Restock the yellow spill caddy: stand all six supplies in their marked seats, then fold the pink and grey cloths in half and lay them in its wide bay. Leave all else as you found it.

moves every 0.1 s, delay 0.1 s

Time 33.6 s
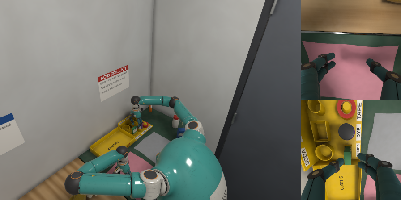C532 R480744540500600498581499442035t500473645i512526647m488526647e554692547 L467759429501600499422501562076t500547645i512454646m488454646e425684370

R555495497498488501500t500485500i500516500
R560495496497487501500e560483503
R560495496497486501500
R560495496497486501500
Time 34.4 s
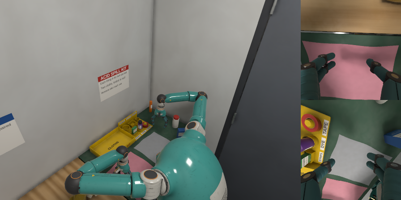C532 R529739536497599490597500476077t500452645i512547647m488546647e604676543 L467759430501600499422501562076t500547645i512454646m488454646e425684369

R559495496497487500500
R558495496496487500500e541466453
R556495497496487500500e535475454
R548497497497489500500
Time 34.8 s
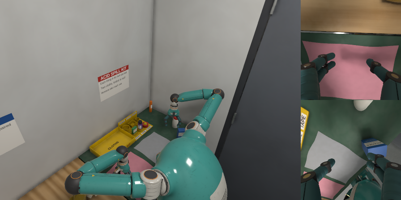C532 R555737534499599486600500495077t500452645i512547647m488547647e625659525 L467759429501600499422501562076t500547645i512454646m488454646e425684369

R537501498498491500500
R522506499499494500500
R510509499
R504507500500499499500
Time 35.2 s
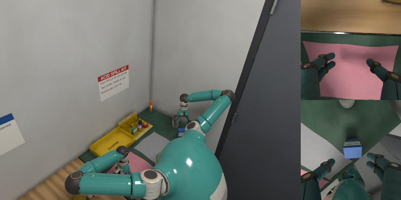C532 R571737533501598483600501508077t500452645i512547647m488547647e633653511 L467759429501600500422501562076t500547645i512454646m488454646e425684370

hold
hold
hold
R499505501
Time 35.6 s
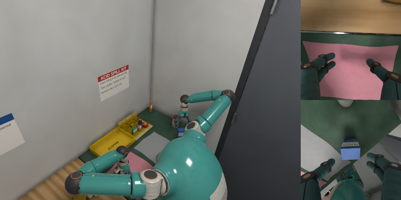C532 R572738532502598483600500509077t500452645i512547647m488547647e633653511 L467759429501600499422501562076t500547645i512454646m488454646e425684370

R498511501t500504500i500496500m500496500
R497518501499501500500t500505500i500495500m500495500
R498521501
R499519500t500505500i500495500m500495500
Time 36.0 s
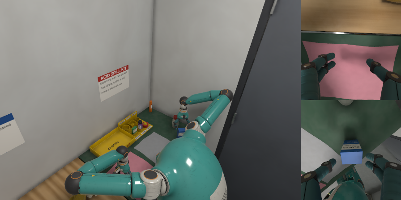C532 R572744533502598482600500509070t500456645i512543647m488543647e631654514 L467759429501600499422501562076t500547645i512454646m488454646e425684370

R500514500t500504500i500495500m500495500
R500507500t500504500i500495500m500495500
Rt500505500i500495500m500495500
Rt500505500i500495500m500495500
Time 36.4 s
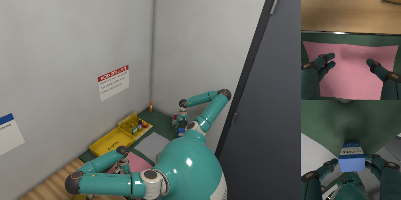C532 R572749533502598482600500509061t500460645i512538647m488538647e630655517 L467759430501600499422501562076t500547645i512454646m488454646e425684370

Rt500505500i500495500m500495500
Rt500505500i500495500m500495500
Rt500501500i500499500m500499500
Rt500505499i500496499m500496499
Rt500509498i500494498m500493498
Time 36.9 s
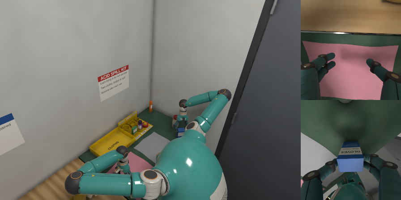C532 R572749533502598482600500509053t500464646i512535647m488535647e630655517 L467759430501600499422501562076t500547645i512454646m488454646e425684370

R500499500t500511498i500493499
R500494500t500511498i500492499m500492499
R500486500
R500473500
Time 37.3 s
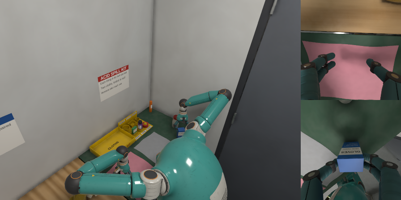C532 R572747533502598482600500509051t500466645i512534647m488534646e630655516 L467759430501600499422501562076t500547645i512454646m488454646e425684370

R497461501501502500500e509497487
R490458504500507500500e506501494
R483461507500512500500
R472472511500519500500
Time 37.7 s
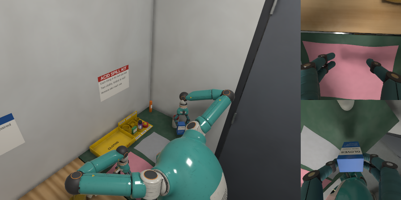C532 R569731534500598483600500501051t500466645i512534647m488534647e633654512 L467759429501600499422501562076t500547645i512454646m488454646e425683370

R462482514500525500500
R456491515499529500500
R453493516499531500500
R453494517500531500500
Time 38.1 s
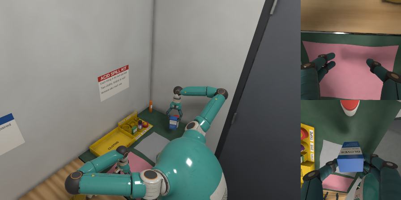C532 R552724540493598483593500464051t500466645i512534647m488534647e626657522 L467759429501600499422501562076t500547645i512454646m488454646e425684370

R453494517500531500500
R453494517501532500500
R453493517501532500500
R453493517500531500500e460527526
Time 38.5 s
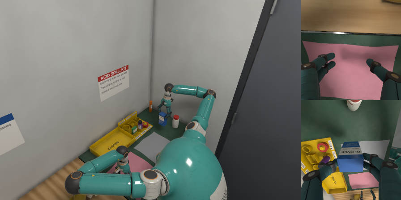C532 R531721548487598488567500426051t500466645i512534647m488534647e613669537 L467759430501600499422501562076t500547645i512454646m488454646e425684370

R452493516500531500500e457521521
R452493516501532500500e453520518
R453494516501532500500e452517513
R452493516500532501500e452510508
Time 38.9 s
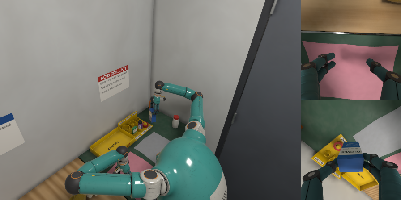C532 R510719556483598495526500403051t500466645i512534647m488534647e594680547 L467759429501600499422501562076t500547645i512454646m488454646e425683370

R452492516500531501500e451505504
R452494516500531500500
R452496516501531500500
R453498516501531501500
